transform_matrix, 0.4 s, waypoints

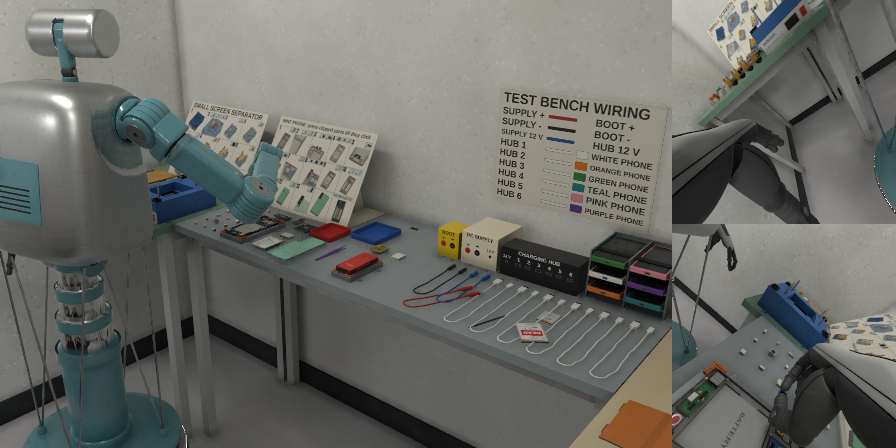R 442 -236 842, -1 0 -100, 29 96 0, 1, tips 18 34 106, 19 56 108, 7 44 65. L 80 305 720, 0 0 -100, -100 -1 0, 96, tips 15 12 123, 21 -106 124, 4 -106 125. Base. Camera -1157 -1361 1543, 83 42 -36, 45 -89 -1
right matrix: -0.956 0.293 -0.014 0.442 0.293 0.956 0.001 -0.236 0.014 -0.003 -1.000 0.842; gripper: 0.001; thumb: 0.018 0.034 0.106; index: 0.019 0.056 0.108; middle: 0.007 0.044 0.065
left matrix: 0.008 -1.000 -0.001 0.080 -1.000 -0.008 0.001 0.305 -0.001 0.001 -1.000 0.720; gripper: 0.096; thumb: 0.015 0.012 0.123; index: 0.021 -0.106 0.124; middle: 0.004 -0.106 0.125
base: 0.000 0.000 0.000

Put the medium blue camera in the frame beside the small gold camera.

right matrix: -0.953 0.303 -0.014 0.475 0.303 0.953 -0.006 -0.267 0.011 -0.010 -1.000 0.826; thumb: 0.018 0.038 0.104; index: 0.019 0.053 0.106
left matrix: 0.008 -1.000 -0.002 0.080 -1.000 -0.008 0.001 0.305 -0.001 0.002 -1.000 0.720
